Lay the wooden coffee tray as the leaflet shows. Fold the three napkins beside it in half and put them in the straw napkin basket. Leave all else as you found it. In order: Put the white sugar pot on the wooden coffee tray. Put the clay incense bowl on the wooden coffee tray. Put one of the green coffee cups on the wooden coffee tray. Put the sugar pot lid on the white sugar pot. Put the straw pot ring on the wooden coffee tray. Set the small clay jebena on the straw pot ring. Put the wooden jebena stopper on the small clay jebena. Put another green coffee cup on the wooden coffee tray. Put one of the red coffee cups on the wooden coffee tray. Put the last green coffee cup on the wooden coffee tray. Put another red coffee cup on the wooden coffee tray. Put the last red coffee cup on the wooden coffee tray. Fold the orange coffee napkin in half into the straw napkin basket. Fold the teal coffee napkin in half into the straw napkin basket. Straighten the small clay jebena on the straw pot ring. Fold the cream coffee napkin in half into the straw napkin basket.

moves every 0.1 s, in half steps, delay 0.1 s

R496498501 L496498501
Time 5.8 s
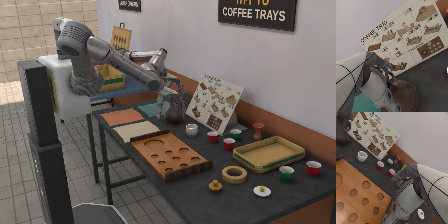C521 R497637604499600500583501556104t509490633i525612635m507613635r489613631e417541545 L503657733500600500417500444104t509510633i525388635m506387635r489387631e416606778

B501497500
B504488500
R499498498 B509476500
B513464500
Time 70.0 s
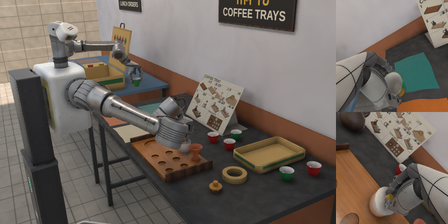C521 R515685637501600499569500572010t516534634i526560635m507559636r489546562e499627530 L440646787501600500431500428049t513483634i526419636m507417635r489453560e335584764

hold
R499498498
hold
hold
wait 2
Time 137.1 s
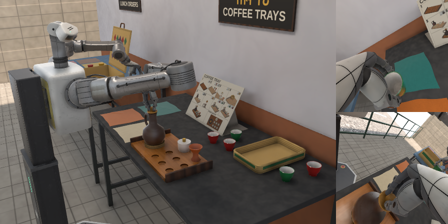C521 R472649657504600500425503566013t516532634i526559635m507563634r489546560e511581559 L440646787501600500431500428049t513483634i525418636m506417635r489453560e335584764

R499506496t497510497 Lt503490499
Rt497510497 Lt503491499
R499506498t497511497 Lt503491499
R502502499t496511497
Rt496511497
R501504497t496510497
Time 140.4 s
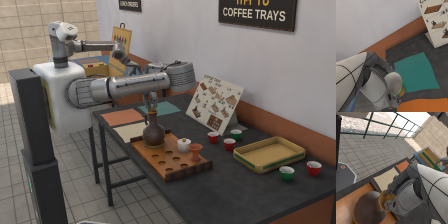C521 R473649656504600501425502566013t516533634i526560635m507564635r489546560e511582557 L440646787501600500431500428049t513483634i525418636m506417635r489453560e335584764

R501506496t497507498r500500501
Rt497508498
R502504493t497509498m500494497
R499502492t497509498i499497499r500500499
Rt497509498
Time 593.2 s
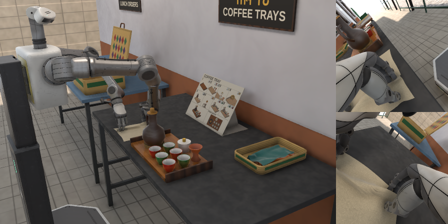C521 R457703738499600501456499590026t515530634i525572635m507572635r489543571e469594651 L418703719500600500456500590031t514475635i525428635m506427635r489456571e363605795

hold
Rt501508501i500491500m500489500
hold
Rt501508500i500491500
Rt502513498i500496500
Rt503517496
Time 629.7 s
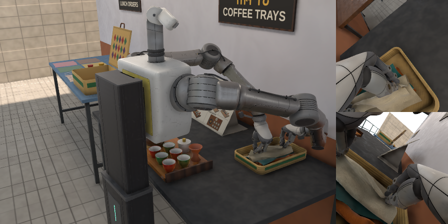C521 R639693628484594529453467582000t517542635i526555636m506555636r489546560e619610534 L601690609483594530454466582000t518455634i527444636m508445635r489454560e546585661

Rt503524491 Lt502481492
Rt503524491 Lt502481492
R498496501499500498500t503524491 Lt502481492
Rt503524491 Lt502481492
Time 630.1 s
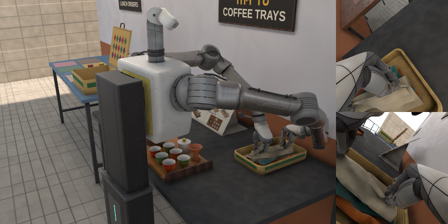C521 R640693627485595528453468583000t517542635i526555636m506555636r489546560e619609533 L601690608484595527453469583000t518455634i527444636m508445635r489454560e545586662

Rt503524491 L496500499t502481492
R499496498t503523491i496488496 Lt502482493i496511496
Rt501513494i498496498m500497496r500499503 Lt500491496i498503498m499501498r500501503
Rt499497498i500512501m501510499r500499506 Lt498507499i500490500m499489500r500502508
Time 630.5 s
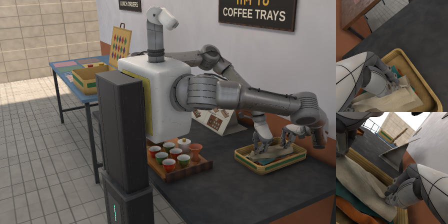C521 R640693627485595528453469583000t517542635i526555636m506555636r489546560e619609533 L601691608484595527453469583000t518455634i526444636m508445635r489454560e545586662

R497494499t498486499i500517500m501518499r500496508 Lt497517500i500483500m499482500
Rt497483500i500521500m500518500r500498508 Lt497519501i500483500m500482501r500501506
Rt498487501i500510499r500499506 Lt498513501i499490500m500490501r500501505
R496496499m500504500 Lt499504500
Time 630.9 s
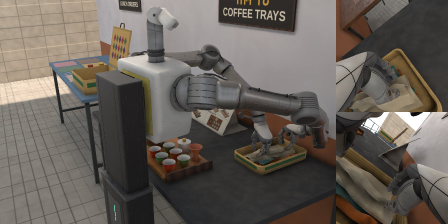C521 R640693627485595528453469583028t515529634i526574636m507573635r489543569e619609533 L601691608484595527453469583027t515471634i526427636m507427635r489456568e545586662

R496494501
Rt500501500i500499500m500499500
R496496499t500501500
hold
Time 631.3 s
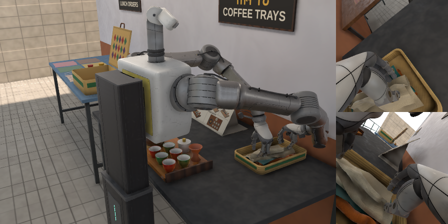C521 R640692627485595528453469583031t515527634i526574636m507574635r489543572e620608533 L601691608484595527453469583030t515473634i525426636m507426636r489457571e545586662

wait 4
R494498502 L496498501
hold
hold
hold
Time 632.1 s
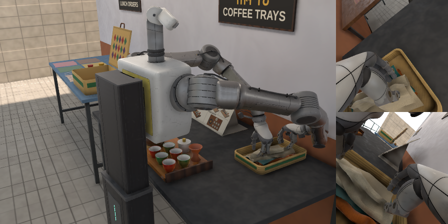C521 R640692627485595528453469583030t515528634i526574636m507574635r489543572e620608533 L601691608484595527453469583030t515473634i525426636m507426636r489457571e545586662

R496492499497500499500t500498500i500502500m500502501 L496492499t500502500i500498500m500498500
R496488499495500497500t499495500i500505500m500505501 L496488499t499505500i500495500m500495500
R496482501495500497500t499492500i500508500m500509500 L496482501t499508500i500492500m500492500
R496480501492500496500t498490500i500510500m500510500 L496480501t498510500i500490500m500490500
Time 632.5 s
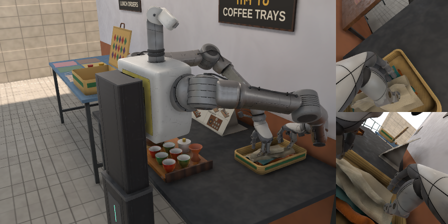C521 R640691627486596526453471583036t514525634i526577636m507577636r489543572e620606533 L601689608485595527453469583037t514475634i525423636m507422636r489457571e545585663

R496478499490500495500t498489500i500511500m500511500 L496476501t498511500i500489500m500489500
R497474499490500495500t498489500i500511500m500511500 L496474501t498512500i500489500m500489500
R497474499489500493500t498489500i500511500m500511500 L496472506t498512500i500489500m500489500
R497476497487500492500t498489500i500511500m500511500 L491476511t498511500i500489500m500489500
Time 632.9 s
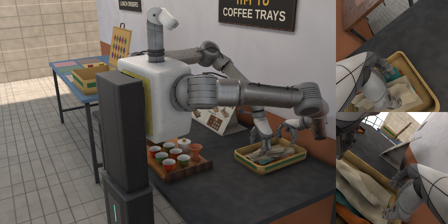C521 R640687627489598519452478585063t512512635i526591636m507591636r489543572e621600534 L601685609485595527453469583064t512489634i525409636m507409636r489457571e545582663

R496480493485500492500t498489499i500511500m500511500 L487484517t498511500i500489500m500489500
R496486489482500491500t498489499i500510500m500510500 L486490522t498510500i500490500m500490500
R497492486482500491500t499493499 L487494523
R499496485484500491500 L484496522500502500500
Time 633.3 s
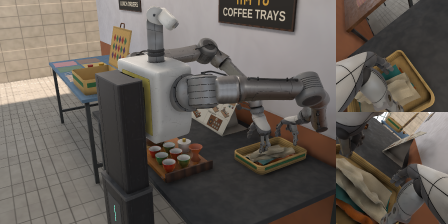C521 R640684625496600508451491587090t510498634i526605636m507604636r489543572e622591536 L599682612485595526453469583091t510503634i526395636m507396636r489457571e542579667

R501498483484500491500 L484498522
R501498483484500491500 L485496524
R499498484482500491500 L483496525
R497498484482500491500 L485498524
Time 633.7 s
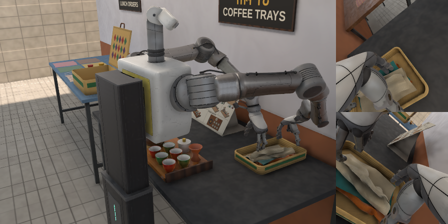C521 R641684621502600497451504587093t510496634i526606636m507606636r489543572e621585538 L596681617485595527453469583094t510504634i526394636m507394636r489457571e540578671

R497502486482500491500 L484498522
R498504488484500491500 L484496522
R497508492484498491500e491498528 L485496524
R497510497484500491500e491508535 L487498523
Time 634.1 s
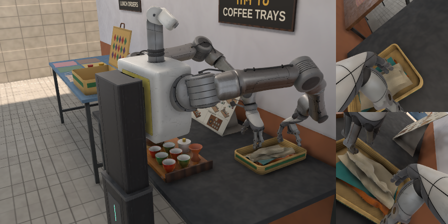C521 R641685618509598485452518586093t510496634i526606636m507606636r489543572e620579543 L593681622485595527453469583094t510504634i526394636m507394636r489457571e537577674

R496512501484500491500e489510531 L488498521
R495510504487500492500e491514528 L488496515
R496510501492500494500 L489498512
R496504501494500496500 L494496508502500499500
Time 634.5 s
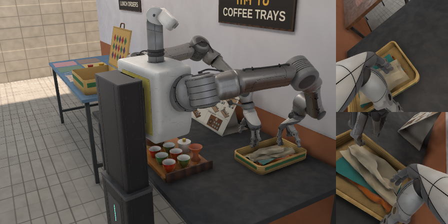C521 R641688618514596475453529583093t510496634i526606636m507606636r489543572e618580548 L591681626485595526453470583094t510504634i526394636m507394636r489457571e534577678

hold
hold
L497498499
hold
hold
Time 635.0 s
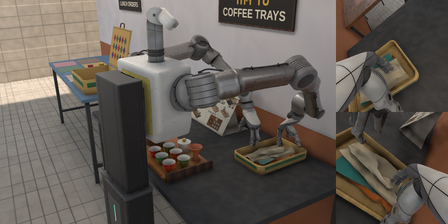C521 R641688618516595473453531583093t510496634i526606636m507606636r489543572e618580550 L591681627485595527453469583094t510504634i526394636m507394636r489457571e533576678

R497502499
R499506498e502526499 Le500506500
R499508498e503530497
R499510496e504530499
R499512496e502532499
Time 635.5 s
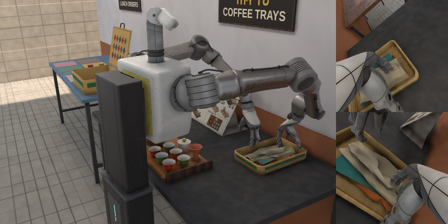C521 R642690618516595473453531583093t510496634i526606636m507606636r489543572e618582549 L591681627485595527453469583094t510504634i526394636m507394636r489457571e533576678

R497510497501500502500
R497510497
R496510501
R497510503
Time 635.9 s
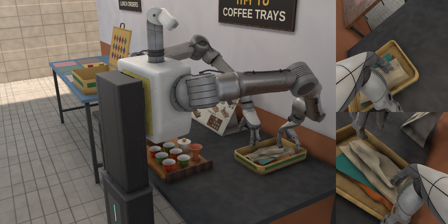C521 R642692617515595473453531583093t510496634i526606636m507606636r489543572e619586548 L591681627485595527453469583094t510504634i526394636m507394636r489457571e533576678

R497508505
R496506508
R495502510
R496498512
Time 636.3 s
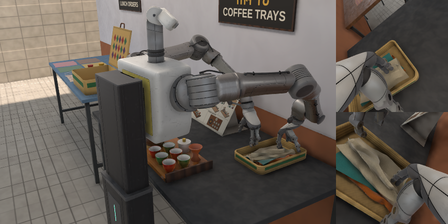C521 R642695618515595473453531583093t510496634i526606636m507606636r489543572e618588550 L591681627485595527453469583094t510504634i526394636m507394636r489457571e533576678

R496496512
R494498513e494524508
R494498513e495526510
R496498508e496524508
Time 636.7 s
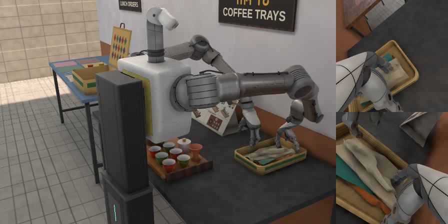C521 R641695621515595473453531583093t510496634i526606636m507606636r489543572e617590551 L591681627485595527453469583094t510504634i526394636m507394636r489457571e533576678

R496498506e496520508
hold
R498498501
hold
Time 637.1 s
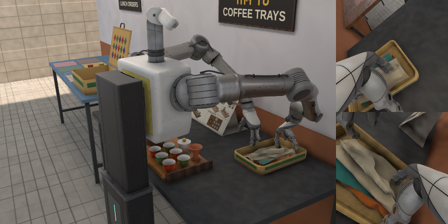C521 R641695623515595473453531583093t510496634i526606636m507606636r489543572e617592552 L591681627485595527453469583094t510504634i526394636m507394636r489457571e533576678

hold
R497494499t500503501i500499500m500499500
R497492499t501506501i500496500m500495500
R497490499t501509500i500493500m500492500
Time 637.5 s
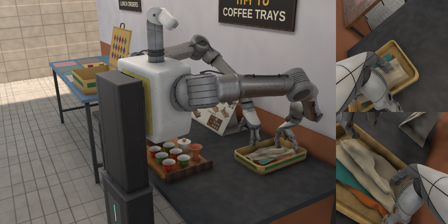C521 R641694623515595473453531583092t510498634i526605636m507605636r489543572e617592552 L591681627485595527453469583094t510504634i526394636m507394636r489457571e533576678

R496488499t502509500i500491500m500490500
R497484499t501508500i500490500m500489500
R497482499t501509500i500490500m500489500
R497482499t502510500i500490500m500489500
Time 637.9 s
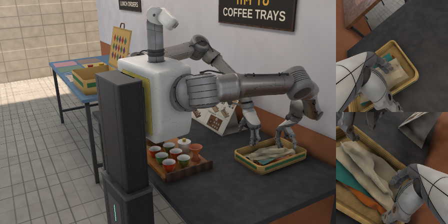C521 R641692623515595473453531583069t512508634i526594636m507593636r489543572e617590551 L591681627485595527453469583094t510504634i526394636m507394636r489457571e533576678

R496484499t501509500i500490500m500489500
R496484499t501509500i500489500m500489500
R496484499502502499500t502509500i500489500m500489500
R491488499507506502500t502510500i500494500m500494500
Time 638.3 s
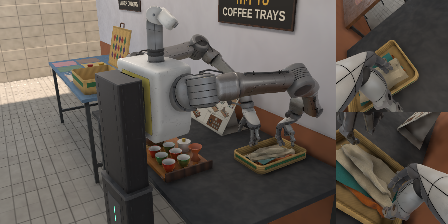C521 R641689623515595473453531583044t513520634i526581636m507579636r489543572e618587551 L591681627485595527453469583094t510504634i526394636m507394636r489457571e533576678

R487492498509510503500t501503500i500494500m500496500
R485498499511510503500t501503500
R485500501511510503500t500502499i500497499m500497499
R485504501511510503500t501509498i499495498m500495498r500500498
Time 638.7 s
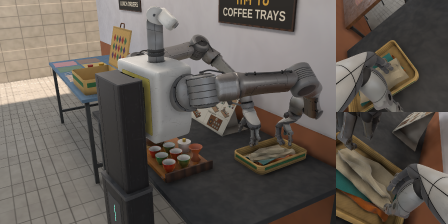C521 R638688623512597479458524588031t514526634i526573636m507573636r489543572e619586546 L591681627485595527453469583094t510504634i526394636m507394636r489457571e533576678

R485504501511512503500t500502500i500500499m500501500r500500499
R485504499509510503500i500501501m500502501r500500501
R489504499509508503500m500503501r500500501
R491508499507506502500
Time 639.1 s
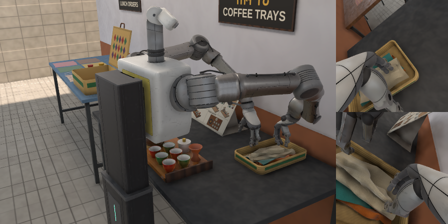C521 R636690623508599485465517592028t515529634i526573635m507573636r489543571e621587541 L591681627485595527453469583094t510504634i526394636m507394636r489457571e533576678

R492512501504504501500t500499500
R494512500
R496508499
R497506499
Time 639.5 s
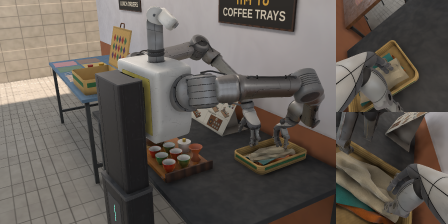C521 R635692624507599488467514593029t515528634i526573636m507573635r489543571e621589539 L591681627485595527453469583094t510504634i526394636m507394636r489457571e533576678

hold
hold
R498498501
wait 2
R496502499
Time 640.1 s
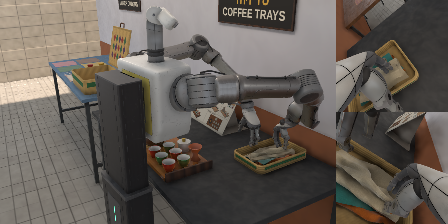C521 R635693624507599488467514593029t515528634i526573636m507573635r489543571e621590539 L591681627485595527453469583094t510504634i526394636m507394636r489457571e533576678

R496506499
R497510499
R498510501
R498510501
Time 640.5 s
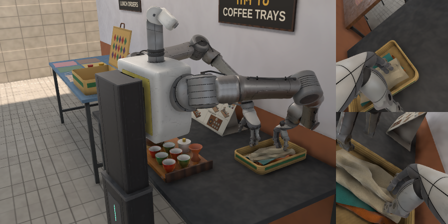C521 R635695624507599488467514593029t515528634i526573636m507573635r489543571e621592540 L591681627485595527453469583094t510504634i526394636m507394636r489457571e533576678

R497510499
R497510499
R497506499
hold
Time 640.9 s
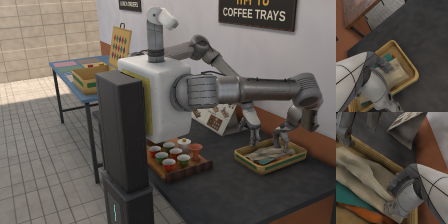C521 R635697624507599488467514593029t515528634i526573636m507573635r489543571e620594540 L591681627485595527453469583094t510504634i526394636m507394636r489457571e533576678

hold
hold
R498496501503502503500t500503500i500495500m500496500
R500496500506502504500t501504500i500494500m500495500
R499496498508500506500i500493500m500495500
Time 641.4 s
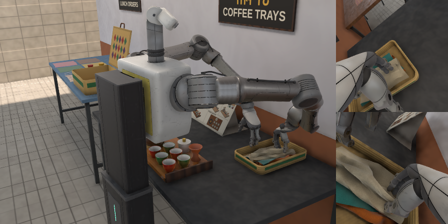C521 R635698624506599489467512594026t515529634i526571636m507571636r489543571e621595540 L591681627485595527453469583094t510504634i526394636m507394636r489457571e533576678

R499496496508500506500t501504500i500493499m500495499
R497496497505500503500i500493500m500495500
Rt501503500i500494500m500495500
Rt501503500i500495500m500496500 L496498501
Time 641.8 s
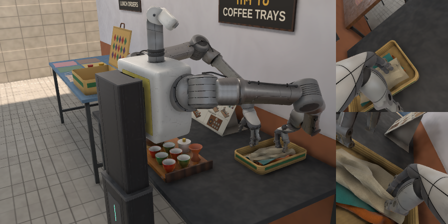C521 R635697624503600494467507594014t516534634i526562636m507565635r489543571e621597536 L591681627485595527453469583094t510504634i526394636m507394636r489457571e533576678

Rt501504500i500493499m500495500
Rm500495500
Rt501504500i500495499m500495500
Rt501504501i500496500m500495500
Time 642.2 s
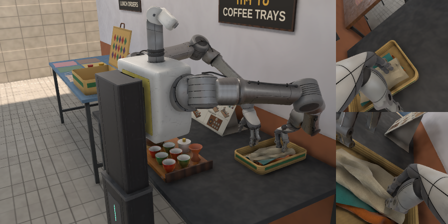C521 R635697624503600494467507594003t516538634i526555635m507559635r489543571e621597536 L591681627485595527453469583094t510504634i526394636m507394636r489457571e533576678

Ri500496500m500495500
R498498501t501505500m500495500
Rt501508499m500494499
Rt501507498i499497499m500497498
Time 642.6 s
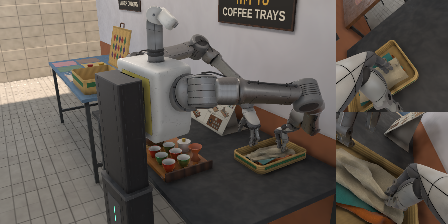C521 R635697624503600494467507594000t516538636i526552635m507556637r489543571e621597536 L591681627485595527453469583094t510504634i526394636m507394636r489457571e533576678

R497498499t502515496i498495498m499494496r500500498
Rt503522493i497492497m499491495r500500497
Rt503524492i496490496m499489495r500500497
Rt503523492r500500497
Rt503523492m498489494r500500497
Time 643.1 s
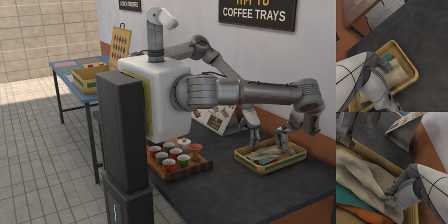C521 R635697624503600494467507594000t517539636i527553635m508556637r489543569e621597536 L591681627485595527453469583094t510504634i526394636m507394636r489457571e533576678

Rt503523492r500500497
Rt503523492r500500497
R497494499503500501500t503523492r500501497
R497490499508498504500t503523492r500501497
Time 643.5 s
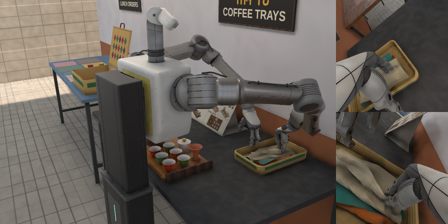C521 R635697624503600494467507594000t517539636i526553635m507555636r489543565e621597536 L591681627485595527453469583094t510504634i526394636m507394636r489457571e533576678

R499484498515494508500t503523492r500501497
R501480497520492510500t503523492r500501498
R501478497523492511500t503523492
R500476500525494513500t503523492r500502499
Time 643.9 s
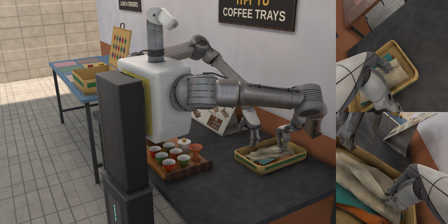C521 R635695624498600503464496593000t517539636i526553635m507555636r489545561e621602530 L591681627485595527453469583094t510504634i526394636m507394636r489457571e533576678

R499480509525494513500t503523492
R497486516523496513500t503523492
R494492521521496512500t503523492
R493496523520496510500t503523492
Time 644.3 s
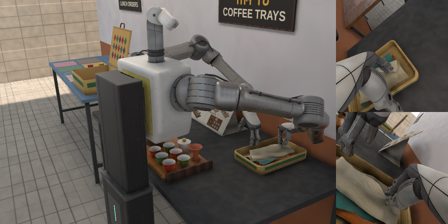C521 R635691626489597520461477589000t517539636i526553635m507555636r489547560e620610525 L591681627485595527453469583094t510504634i526394636m507394636r489457571e533576678

R493500523518496509500t503523492
R492504522517498507500t503523492
R492506520515498506500t503523492
R493506517512498504500t503523492
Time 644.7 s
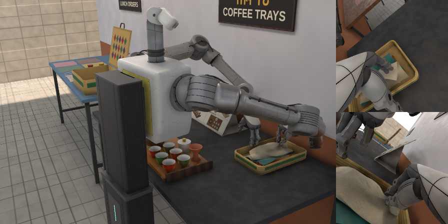C521 R634691631481593533461463584000t517539636i526553635m507554636r489547560e617619527 L591681627485595527453469583094t510504634i526394636m507394636r489457571e533576678

R494504513509498503500t503523492
R496502508507498502500t503523492
R495500504t503523492
R496498501t503523492
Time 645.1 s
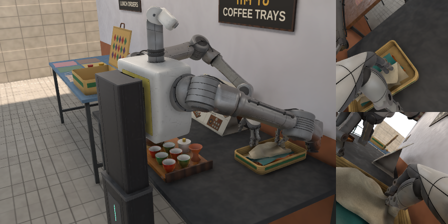C521 R634692634478589539461455580000t517539636i526553635m507554636r489547560e615624530 L591681627485595527453469583094t510504634i526394636m507394636r489457571e533576678

Rt503523492
Rt503523492
Rt503523492
R496500499t503523492
R496504499t503523492
R494510502t503523492
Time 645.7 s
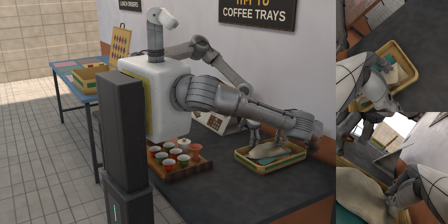C521 R633692635478589539461455580000t517539636i526553635m507554636r489547560e615624530 L591681627485595527453469583094t510504634i526394636m507394636r489457571e533576678

R494512502t503523492
R492514501495500497500t503523492
R491514499487498494500t503523492
R491510499482498489500t503523492
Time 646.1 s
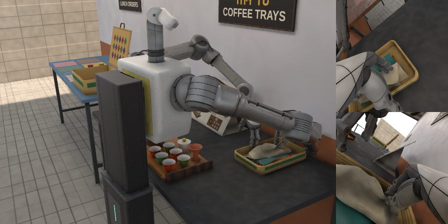C521 R633696635479590537460457581000t517539636i526553635m507554636r489547560e614626531 L591681627485595527453469583094t510504634i526394636m507394636r489457571e533576678

R492506496477500487500t503523492
R494502496473500484500t503523492
R494500494472500484500t503523492
R496500495474500486500t503523492
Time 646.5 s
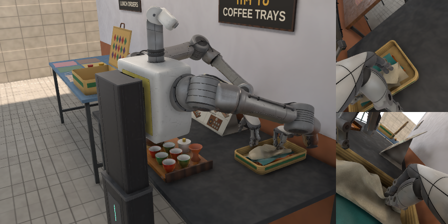C521 R632698634488597521456476587000t517539636i526553635m507554636r489547560e616619534 L591681627485595527453469583094t510504634i526394636m507394636r489457571e533576678

R496500495479500488500t503523492
R495500497484500491500t503523492
R495498497489500493500t503523492
R497498497494500496500t503523492
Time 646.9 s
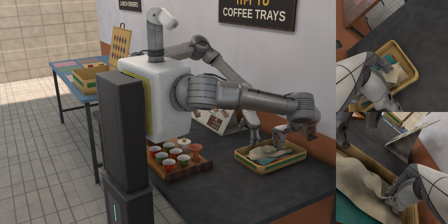C521 R632698632496600507455492589000t517539636i526553635m507554636r489547560e618610538 L591681627485595527453469583094t510504634i526394636m507394636r489457571e533576678

Rt503523492
Rt503523492
Rt503523492
Rt503523492
R496498501495500497500t501515494i499497498m499497497r500499501
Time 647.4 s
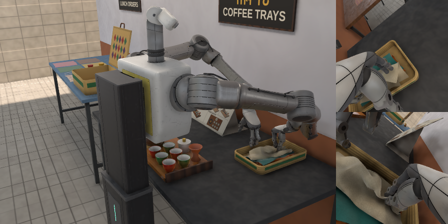C521 R632699632497600505455494589000t517539636i526553635m507554636r489547560e618609539 L591681627485595527453469583094t510504634i526394636m507394636r489457571e533576678

R496500501490500495500t499496498i502517503m500514500r500498505
R497500503t497480499i501527502m500524500r500497510
Rt496475499i502531500m500529500
Ri499521498m500520500r500499506
